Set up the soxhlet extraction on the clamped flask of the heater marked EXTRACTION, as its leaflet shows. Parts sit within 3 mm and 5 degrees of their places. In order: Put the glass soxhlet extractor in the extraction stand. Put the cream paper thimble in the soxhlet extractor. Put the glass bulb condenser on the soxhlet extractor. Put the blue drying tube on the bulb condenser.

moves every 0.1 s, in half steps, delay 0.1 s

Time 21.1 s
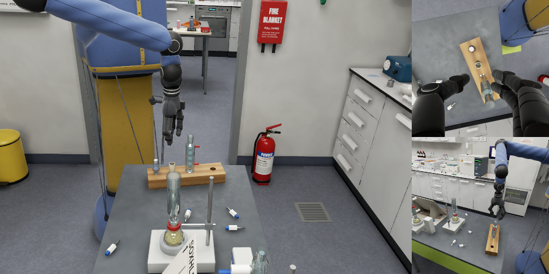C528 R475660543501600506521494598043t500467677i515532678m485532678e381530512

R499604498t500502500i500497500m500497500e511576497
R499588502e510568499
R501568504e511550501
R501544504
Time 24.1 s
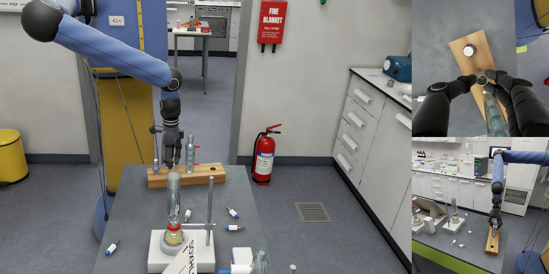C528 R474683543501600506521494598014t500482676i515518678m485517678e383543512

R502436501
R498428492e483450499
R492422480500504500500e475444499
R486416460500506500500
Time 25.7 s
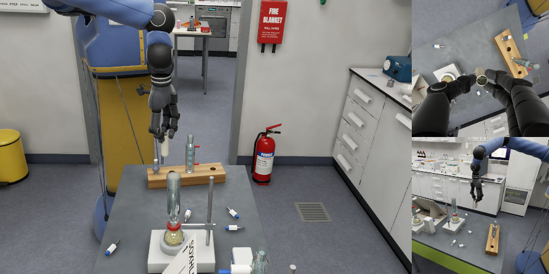C528 R472626492503600506541493591013t500482676i515518678m485517678e369509514

R521446410498510501500e548482513
R521448410498510501500e561466521
R523446410498510501500e570468525
R523446410496510501500e576484523
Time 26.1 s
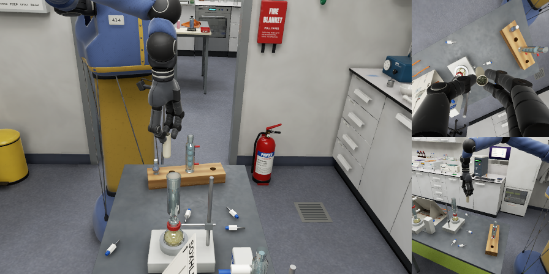C528 R476616472503600506547493588013t500482676i515518678m485517678e378503517

R523450410496510501500
R525452409498510501500
R526458413498510501500e614524533
R523482430e602528532
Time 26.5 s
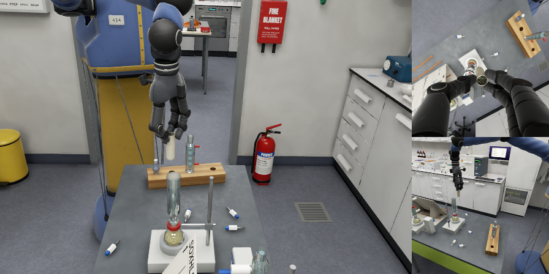C528 R481605452503600506554493584013t500482676i515518678m485517678e395501522

R517506453496504501500e578538523
R508518477
R500518494
R499510502
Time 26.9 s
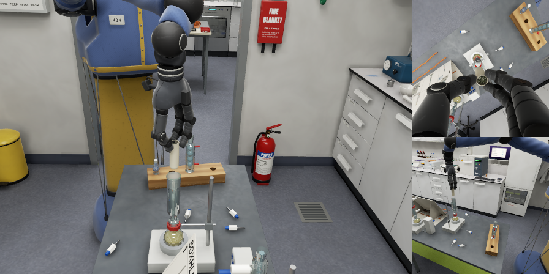C528 R484607442503600505556494583013t500482676i515518678m485517678e411507526

R499506504498502499500
hold
R500502506
hold
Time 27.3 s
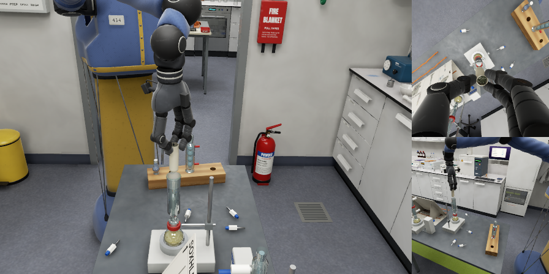C528 R484608442503600504557494582013t500482676i515518678m485517678e409507526

hold
R499498504
hold
hold
hold
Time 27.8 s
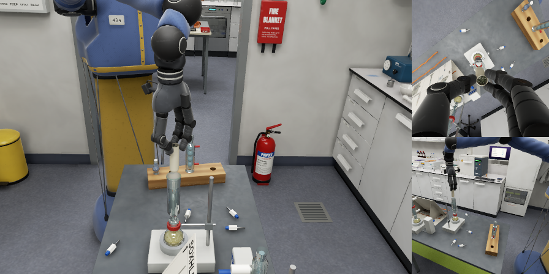C528 R484608442503600504557495582013t500482676i515518678m485517678e409507526

hold
hold
hold
R498500507
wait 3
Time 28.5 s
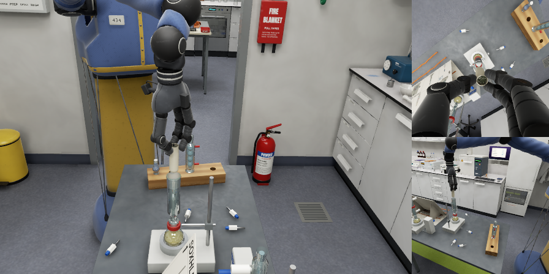C528 R483609442503600504557494582013t500482676i515518678m485517678e408507525

R499502504502500499500
R499506502504500501500
R499508502504500501500
R499506504
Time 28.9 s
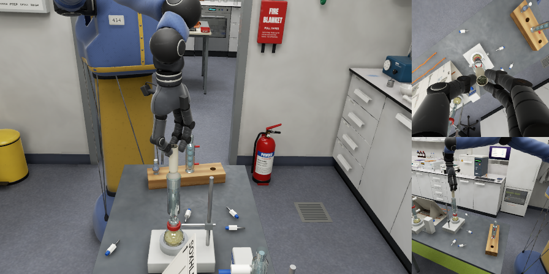C528 R483610442503600506556493582013t500482676i515518678m485517678e410508526

R497502503502500499500
hold
R497498505
hold
